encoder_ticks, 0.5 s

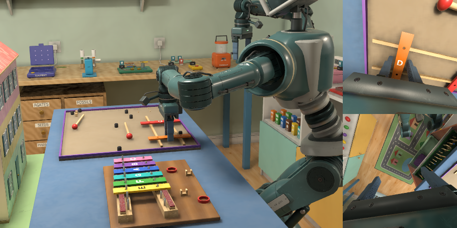R joints 138 59 -110 120 -59 98 -121, 339 -241 228, 0 0 -100, 0 100 0, 110. L joints 68 80 -72 127 -95 89 90, 340 327 26, -1 -1 -100, 70 -72 0, 38. Torso joints 248. Base. Camera -480 1554 505, 53 -80 -26, -84 -55 -2
3613,2724,801,3419,1378,3158,671,110,2818,2959,1228,3488,969,3060,3074,38,248,0,0,2048

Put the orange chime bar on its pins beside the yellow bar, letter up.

3613,2724,801,3418,1378,3158,671,110,2818,2956,1229,3484,974,3064,3072,0,248,0,0,2048
